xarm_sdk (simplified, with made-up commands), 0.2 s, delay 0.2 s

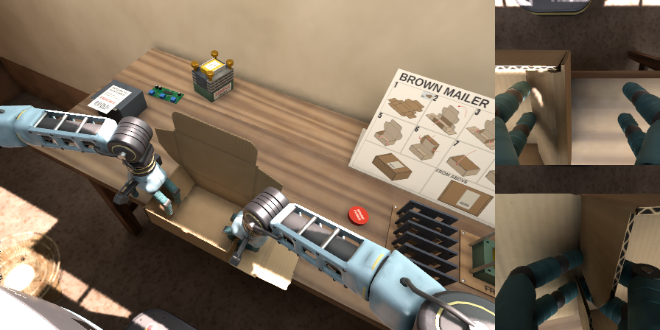R 416 -115 853, 8 21 -97, 0 98 21, 0, tips 18 -1 126, 19 13 128, -19 8 126, -19 -5 124. L 399 129 884, 0 0 -100, 2 100 0, 90, tips 18 53 131, 19 -54 131, -19 -53 131, -19 53 131. Base. Camera 172 -205 1512, 55 22 -81, 43 -90 5
right.set_servo_cartesian([416.1, -115.1, 853.2, 167.6, 4.4, 179.1])
right.set_gripper_position(0)
right.move_thumb(18.3, -0.7, 125.6)
right.move_index(18.6, 12.7, 127.7)
right.move_middle(-18.6, 7.8, 125.8)
right.move_ring(-18.6, -5.4, 123.8)
left.set_servo_cartesian([399.3, 128.9, 884.1, -179.8, 0.1, 179.0])
left.set_gripper_position(685)
left.move_thumb(18.3, 52.7, 131.3)
left.move_index(18.6, -53.6, 131.0)
left.move_middle(-18.6, -53.0, 131.4)
left.move_ring(-18.6, 52.7, 131.0)
base.move(0.0, 0.0, 0.0)

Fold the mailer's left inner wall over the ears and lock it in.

right.set_servo_cartesian([415.3, -115.6, 845.2, 167.9, 4.1, 179.1])
right.move_thumb(18.5, 8.0, 121.5)
right.move_index(18.6, -4.6, 119.9)
right.move_middle(-18.6, -8.1, 117.3)
right.move_ring(-18.6, 7.4, 117.2)
left.set_servo_cartesian([400.0, 133.5, 875.9, -185.3, 0.3, 179.0])
left.set_gripper_position(680)
left.move_thumb(18.3, 52.9, 131.3)
left.move_index(18.6, -52.9, 130.6)
left.move_ring(-18.6, 53.5, 131.3)
